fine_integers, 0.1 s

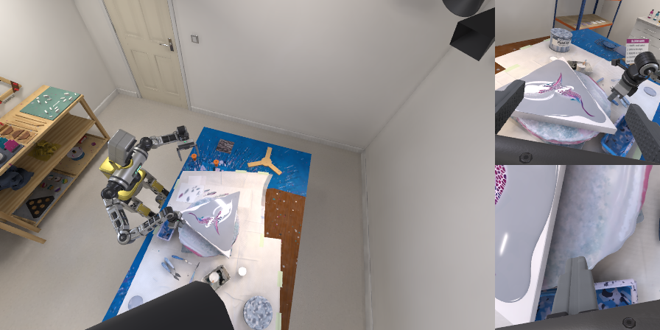R 511 -229 932, 23 -2 -97, 10 -99 4, 0. L 449 159 1219, 58 -76 -29, -79 -61 1, 110. Base. Camera 986 -613 2489, -9 55 -83, 96 27 7
51103,-22857,93182,30837,1553,3579,0,44892,15939,121861,19550,-9512,14382,11000,0,0,0

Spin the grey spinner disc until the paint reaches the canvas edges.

49676,-13106,90284,31533,2294,3563,13,44891,16035,121841,19543,-9502,14383,11000,-4,10,6
